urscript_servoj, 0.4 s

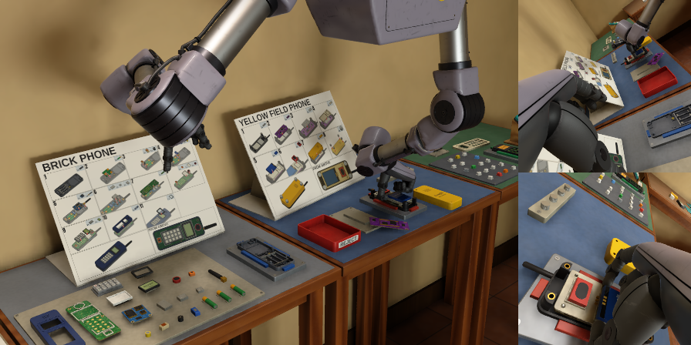R joints -18 -3 77 -44 -67 119, 244 -351 24, 7 0 -100, -13 -99 -1, 28, tips 16 17 109, 23 75 109, 5 44 68, -11 40 60, -27 38 55. L joints -18 53 125 90 -68 -58, 320 281 293, 0 -17 -98, -18 97 -17, 96, tips 15 12 123, 26 -105 124, 5 -106 125, -16 -106 122, -40 -102 103. Torso joints 736. Base. Camera -834 987 767, 73 -58 -36, -63 -78 -3
servoj([-0.3196, -0.0555, 1.3373, -0.7628, -1.1688, 2.0765]) # right
rq_move(182) # right
set_thumb([0.016, 0.017, 0.109]) # right
set_index([0.023, 0.075, 0.109]) # right
set_middle([0.005, 0.044, 0.068]) # right
set_ring([-0.011, 0.040, 0.060]) # right
set_little([-0.027, 0.038, 0.055]) # right
servoj([-0.3091, 0.9284, 2.1795, 1.5634, -1.1917, -1.0161]) # left
rq_move(0) # left
set_thumb([0.015, 0.012, 0.123]) # left
set_index([0.026, -0.105, 0.124]) # left
set_middle([0.005, -0.106, 0.125]) # left
set_ring([-0.016, -0.106, 0.122]) # left
set_little([-0.040, -0.102, 0.103]) # left
set_torso([0.736])
set_base([0.000, 0.000, 0.0000])

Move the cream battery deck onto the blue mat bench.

servoj([-0.3411, -0.0597, 1.4120, -0.7520, -1.2074, 2.0366]) # right
rq_move(222) # right
set_thumb([0.016, 0.021, 0.108]) # right
set_index([0.023, 0.071, 0.108]) # right
set_middle([0.005, 0.044, 0.066]) # right
set_ring([-0.012, 0.042, 0.058]) # right
set_little([-0.027, 0.039, 0.053]) # right
